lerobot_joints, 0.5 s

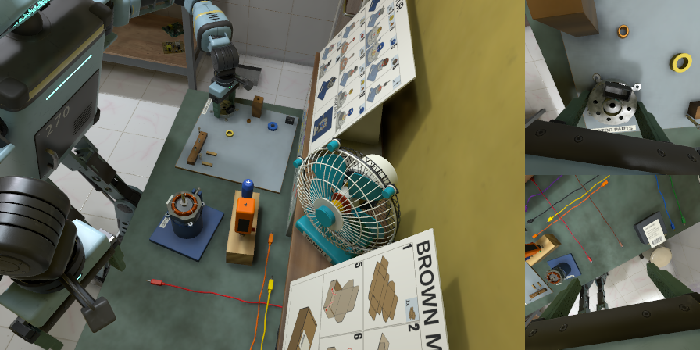R joints 150 52 -103 69 -74 116 -153, 499 -439 423, 0 -1 -100, -16 -99 0, 110. L joints 94 73 -92 119 77 -76 32, 389 365 27, 0 0 -100, -26 -96 0, 75. Torso joints 454. Base. Camera 728 -528 943, -11 58 -81, 95 30 9
{"right_j1.pos": 149.7, "right_j2.pos": 51.7, "right_j3.pos": -102.5, "right_j4.pos": 68.6, "right_j5.pos": -74.3, "right_j6.pos": 115.7, "right_j7.pos": -152.9, "right_grip.pos": 100, "left_j1.pos": 93.8, "left_j2.pos": 73.4, "left_j3.pos": -92.2, "left_j4.pos": 118.9, "left_j5.pos": 76.6, "left_j6.pos": -76.4, "left_j7.pos": 31.8, "left_grip.pos": 68, "t1.pos": 454.4, "forward.pos": 0.0, "left.pos": 0.0, "turn_left.pos": 0.0}

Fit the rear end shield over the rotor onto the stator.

{"right_j1.pos": 149.7, "right_j2.pos": 51.7, "right_j3.pos": -102.5, "right_j4.pos": 68.6, "right_j5.pos": -74.3, "right_j6.pos": 115.7, "right_j7.pos": -152.9, "right_grip.pos": 100, "left_j1.pos": 106.2, "left_j2.pos": 75.3, "left_j3.pos": -87.5, "left_j4.pos": 122.9, "left_j5.pos": 87.8, "left_j6.pos": -89.0, "left_j7.pos": 6.4, "left_grip.pos": 63, "t1.pos": 454.3, "forward.pos": 0.0, "left.pos": 0.0, "turn_left.pos": 0.0}
